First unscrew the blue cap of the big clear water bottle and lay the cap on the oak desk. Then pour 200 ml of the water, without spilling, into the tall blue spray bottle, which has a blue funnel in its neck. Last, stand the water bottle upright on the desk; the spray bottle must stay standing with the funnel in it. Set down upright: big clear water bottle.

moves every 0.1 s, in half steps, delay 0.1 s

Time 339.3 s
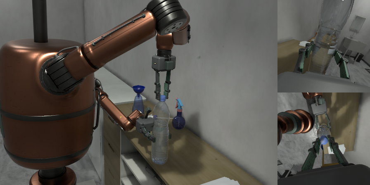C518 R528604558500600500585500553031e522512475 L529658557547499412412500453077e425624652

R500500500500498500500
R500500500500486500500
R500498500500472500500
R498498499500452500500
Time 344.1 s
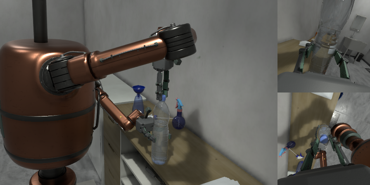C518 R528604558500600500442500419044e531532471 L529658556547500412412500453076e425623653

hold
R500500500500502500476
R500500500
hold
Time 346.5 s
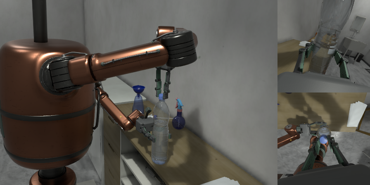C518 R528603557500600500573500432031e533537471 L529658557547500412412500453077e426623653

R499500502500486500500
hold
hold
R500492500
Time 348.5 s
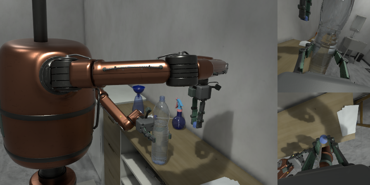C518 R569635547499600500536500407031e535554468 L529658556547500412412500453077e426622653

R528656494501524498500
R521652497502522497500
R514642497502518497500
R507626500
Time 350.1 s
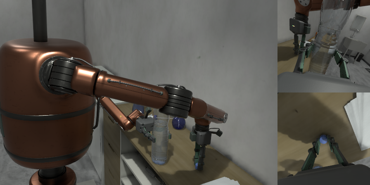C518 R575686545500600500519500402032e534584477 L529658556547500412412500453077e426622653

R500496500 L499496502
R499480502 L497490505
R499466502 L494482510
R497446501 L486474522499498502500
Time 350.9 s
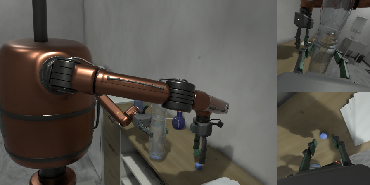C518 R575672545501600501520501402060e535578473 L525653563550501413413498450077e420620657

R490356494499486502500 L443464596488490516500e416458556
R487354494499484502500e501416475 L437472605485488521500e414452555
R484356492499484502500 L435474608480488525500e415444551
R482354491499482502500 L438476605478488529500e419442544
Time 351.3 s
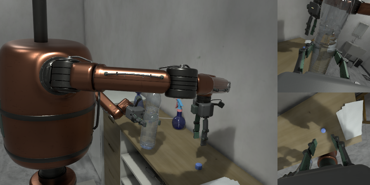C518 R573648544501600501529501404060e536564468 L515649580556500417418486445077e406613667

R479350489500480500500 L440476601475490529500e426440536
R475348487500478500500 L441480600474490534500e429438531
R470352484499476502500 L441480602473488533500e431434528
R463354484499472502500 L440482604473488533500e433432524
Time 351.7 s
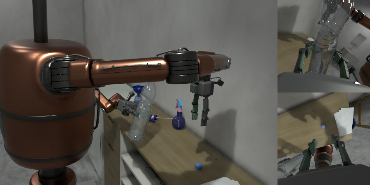C518 R569623542501600501540501408060e535551463 L505646597561500421426464443077e393603673

R454360479499468502500 L440482601471488532500e441436520
R448372475499466502500 L441484602471488532500e443434516
R444386472499466502500 L439484603470488533500e448434512
R444410472499468502500 L438486608468488532500e451434510
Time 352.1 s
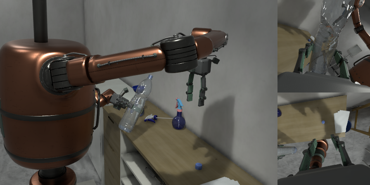C518 R562600539500600501556500417060e531539458 L495643615567500425439442446077e382592677

R449430476499472502500 L437488609468488532500
R459454479499478502500 L439490606468488532500
R471470487499484502500 L443490604469488530500
R482486491 L441490602468488529500
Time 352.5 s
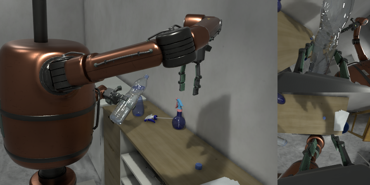C518 R554588535500600501568501427060e528534453 L484642633572500430456423454077e373581678

R491496495500496500500 L439492606466486528500
L440492604467486527500e479464499
L446492596470488526500
L454494578475490522500
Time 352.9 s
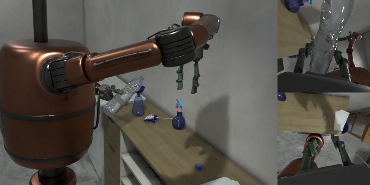C518 R552587534500600501570500429060e528533451 L474641650577499436472409468077e368575678

L465496561480492518500
L475496544484494511500
L483494532489496507500
hold
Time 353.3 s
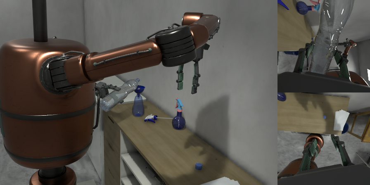C518 R552587534500600501570500429060e528533451 L468641661579500439483404478077e366571678

hold
hold
hold
hold
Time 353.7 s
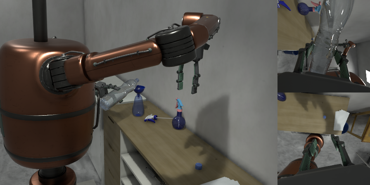C518 R552587534500600501570500429060e528533451 L468641662580500440484404479077e365571678

L498496499497500501500
R499498497 L499494497
hold
hold
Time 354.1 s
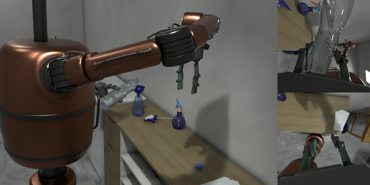C518 R552587534500600501570500429060e528533451 L467641662580499440484404479077e365571678

L501494498499500502500
hold
hold
L498494499
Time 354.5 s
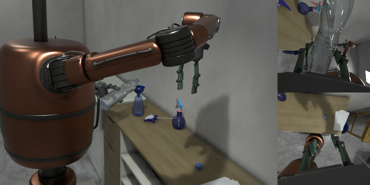C518 R552587534500600501570500429060e528533451 L468641662580500440484403479077e365571678

hold
hold
hold
hold
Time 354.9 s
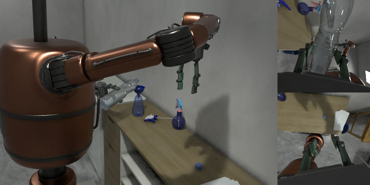C518 R552587534500600501570500429060e528533451 L468641662580500440484403479077e365571678

hold
hold
hold
hold
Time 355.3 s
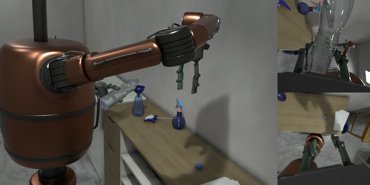C518 R552587534500600501570500429060e528533451 L468641662580500440484403479077e365571678

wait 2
L499494497
L499494497497500501500
L499492497496500502500
L498492496495500504500
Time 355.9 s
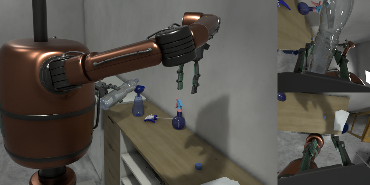C518 R552587534500600501570500429060e528533451 L468641662580500440484403479077e365571678

L498490496495500504500
L497490493492500505500
L497488493492500505500
L497488493491500506500
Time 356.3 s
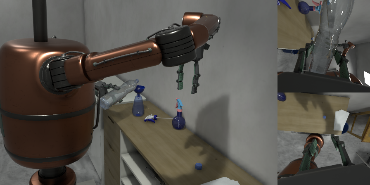C518 R552587534500600501570500429060e528533451 L467640662580500440486403482077e365570678

L496488495491500506500
L494488494491500506500
L495488492491500506500
L495488492492500505500
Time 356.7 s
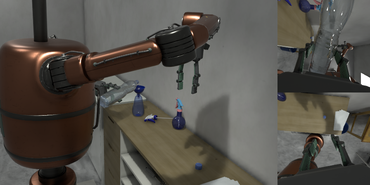C518 R552587534500600501570500429060e528533451 L467639661580500440490401486077e364568678

L497488493492500505500
L497488493493500503500
L498488496495500504500
L498490496495500504500
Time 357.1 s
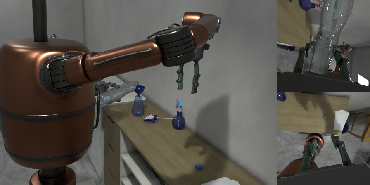C518 R552587534500600501570500429060e528533451 L466638660580500440493401491077e364567677

L498490496
hold
L499492497
hold
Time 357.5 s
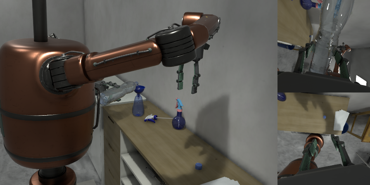C518 R552587534500600501570500429060e528533451 L466637660580500440495400493077e363566677

hold
hold
L499494497497500501500
hold
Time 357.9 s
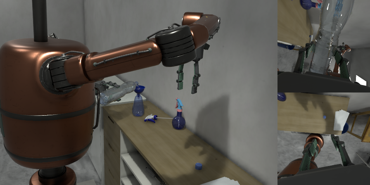C518 R552587534500600501570500429060e528533451 L466637660580500440495400493077e363566677

hold
hold
L498494499
hold
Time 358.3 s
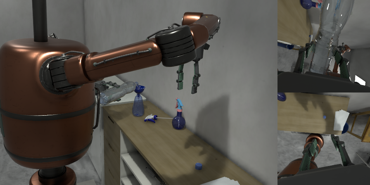C518 R552587534500600501570500429060e528533451 L466637659580500440495400494077e363566677

L500492500
hold
hold
L499494497
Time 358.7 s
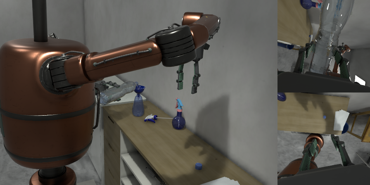C518 R552587534500600501570500429060e528533451 L466637660580500440495400494077e363566677

hold
hold
hold
hold
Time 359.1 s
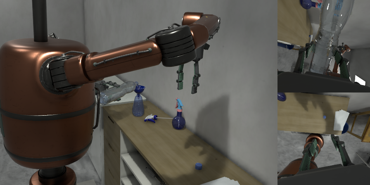C518 R552587534500600501570500429060e528533451 L466636660580500440495400494077e363566677

hold
hold
L501492498499500502500
hold
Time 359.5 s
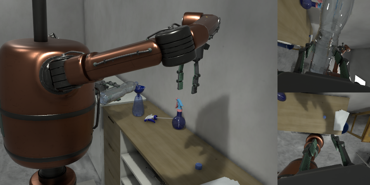C518 R552587534500600501570500429060e528533451 L466636660580500440495400494077e363566677

hold
L498494499
hold
hold
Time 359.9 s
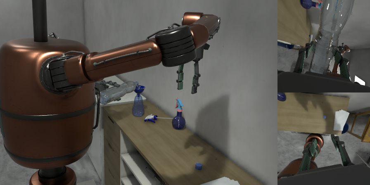C518 R552587534500600501570500429060e528533451 L466636659580500440496400495077e363565677

hold
hold
L499494497
hold
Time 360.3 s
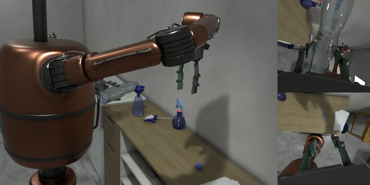C518 R552587534500600501570500429060e528533451 L466636660580500440496400495077e363565677

hold
hold
hold
hold
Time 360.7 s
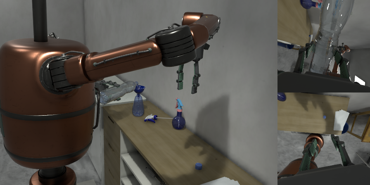C518 R552587534500600501570500429060e528533451 L466636659580500440496400495077e363565677

hold
hold
hold
hold
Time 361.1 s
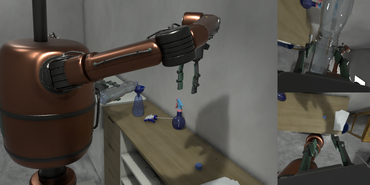C518 R552587534500600501570500429060e528533451 L466636659580500440496400495077e363565677

hold
hold
hold
hold
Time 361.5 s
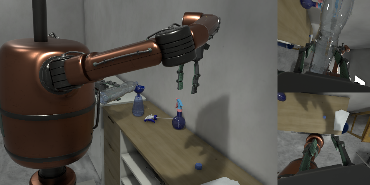C518 R552587534500600501570500429060e528533451 L466636659580500440496400495077e363565677

hold
hold
hold
hold
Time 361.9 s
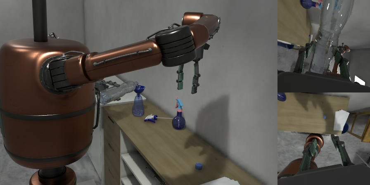C518 R552587534500600501570500429060e528533451 L466636659580500440496400495077e363565677

hold
hold
hold
hold
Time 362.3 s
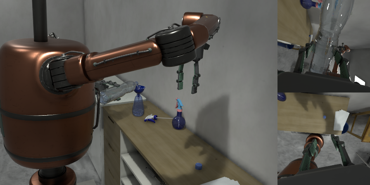C518 R552587534500600501570500429060e528533451 L466636659580500440496400495077e363565677

hold
hold
hold
hold
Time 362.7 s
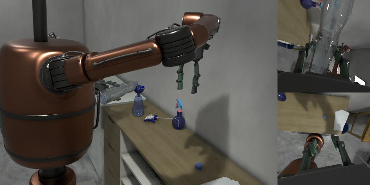C518 R552587534500600501570500429060e528533451 L466636659580500440496400495077e363565677

hold
hold
hold
hold
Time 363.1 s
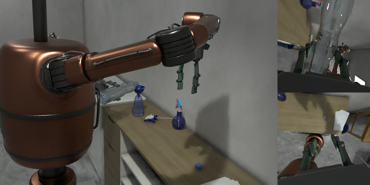C518 R552587534500600501570500429060e528533451 L466636659580500440496400495077e363565677

hold
hold
hold
hold
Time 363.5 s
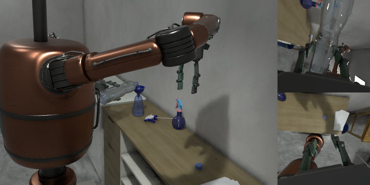C518 R552587534500600501570500429060e528533451 L466636659580500440496400495077e363565677

hold
hold
hold
hold
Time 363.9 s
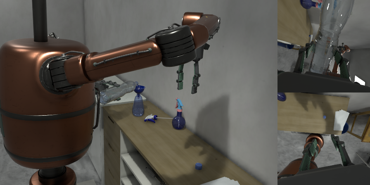C518 R552587534500600501570500429060e528533451 L466636659580500440496400495077e363565677

L500496500
L502498501501500498500
L503502502505500496500
L505506503510500492500
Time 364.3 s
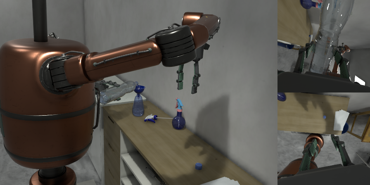C518 R552587534500600501570500429060e528533451 L466636660580500440496400494077e363565677

L504510505515500488500
L506512506518500485500
L510512506522500483500
L515510502526500481500
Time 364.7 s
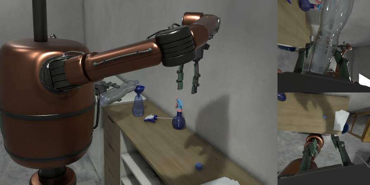C518 R552587534500600501570500429060e528533451 L467638661580500440490401487077e364568677

L521508497527500479500
L525506494530500478500
L528504489531500477500e512516503
L531502488531500477500e512514503
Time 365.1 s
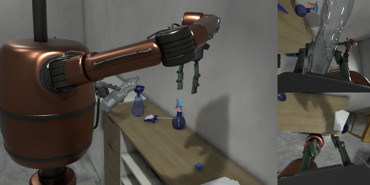C518 R552587534500600501570500429060e528533451 L470640661580500440478407470077e365571678

L533502485532500475500e517514503
L533502485532500475500
L531502484532500475500
L528506485531500477500
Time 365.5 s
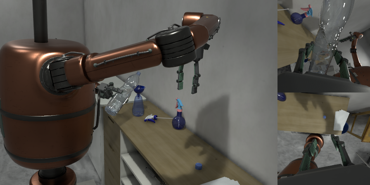C518 R552587534500600501570500429060e528533451 L475642659580500440464420452077e367574678

L530508486532500475500
L532508487533500473500
L532510487535500474500
L530512486535500474500
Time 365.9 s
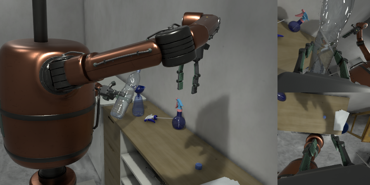C518 R552587534500600501570500429060e528533451 L481644657580500440453438438077e369579678

L530512486534500476500
L530514486532500475500
L530516486532500475500
L531518484533500473500e517534496
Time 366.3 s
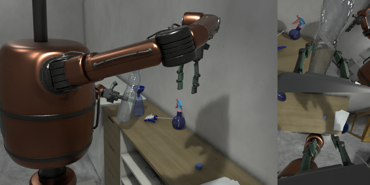C518 R552587534500600501570500429060e528533451 L486646654580500440445460427076e371584678

L531520484533500473500e521536497
L530522486532500475500e522538495
L526524488527500479500e519538493
L521526489522500483500e517536492
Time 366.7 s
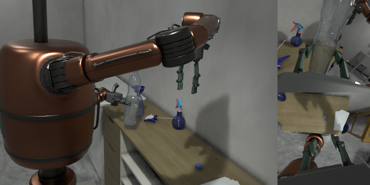C518 R552587534500600501570500429060e528533451 L491651652580499440440485421076e374591677

L512528491515500488500e514532492
L508524495e511526493
L504518498504500498500e508518495
L501512498e502510497
